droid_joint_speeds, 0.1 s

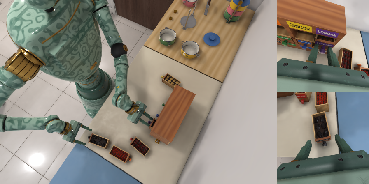R joints -45 62 3 128 19 -36 56, 317 -362 64, 66 13 -74, 19 -98 0, 72. L joints 50 -18 -60 55 6 -81 90, 592 -117 136, 79 1 -62, 1 -100 -1, 28. Torso joints 386. Base. Camera 656 -298 1090, -20 30 -93, 86 51 -2

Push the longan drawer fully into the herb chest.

[0.00, 0.00, 0.00, 0.00, 0.00, 0.00, 0.00, 0.34, 0.13, -0.06, 0.01, -0.28, 0.00, 0.21, -0.05, 0.75, 0.000, 0.000, 0.000, 0.00]
